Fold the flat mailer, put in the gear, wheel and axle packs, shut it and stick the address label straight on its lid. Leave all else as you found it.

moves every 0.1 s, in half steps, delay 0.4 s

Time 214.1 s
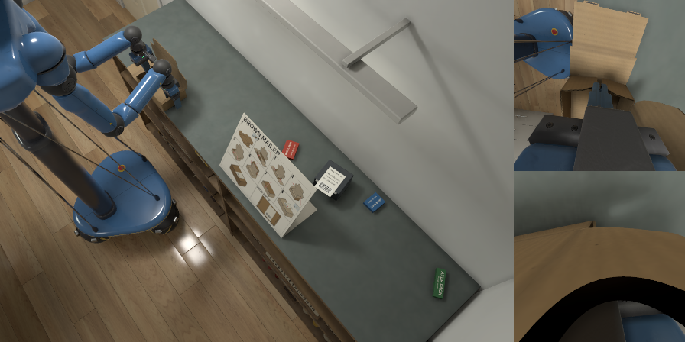C563 R394888536500600500565500424081e348837470 L359881577501600501577499564002e286837547

R503478500520500516500
R504474498525500520500
R503472500525500523500 L500510497
R502472501525500523500
R502474501527500521500
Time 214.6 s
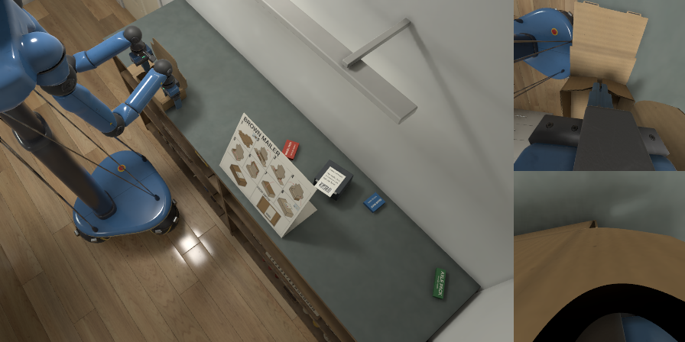C563 R393886536495600506565507424081e349837469 L359881577501600500577499564003e286837547

R496476505525500520500
R493478509522502520479
R483484522514500514500
R476492530505500507464
R485502519500500500500
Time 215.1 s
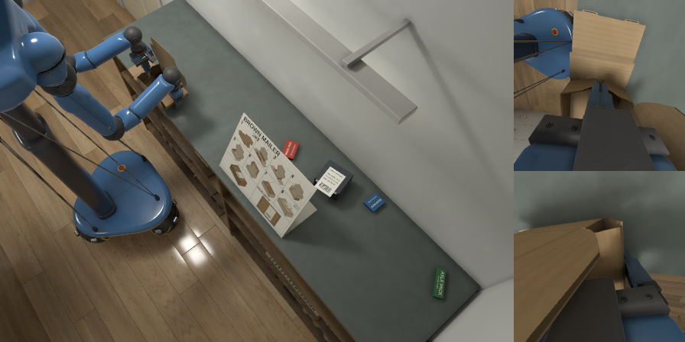C563 R394879536475592530560539430081e350837466 L359882577501600500577499564004e286837547

R499508502497500498460
R505510494497500498462
R507510495497500498472
R507510495497500498500
R507510495495500496490
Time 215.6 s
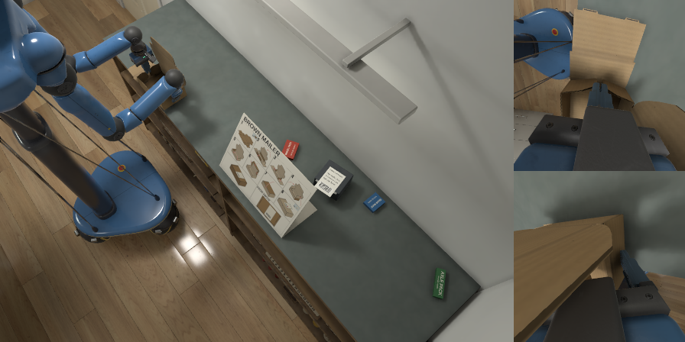C563 R390876540469588537557548433061e350837466 L359882577501600500577499564002e286837547

R505510497489500489500
R504506498482500484490
R504504498478500483490
R504504498478500483490
R504504498481500482491
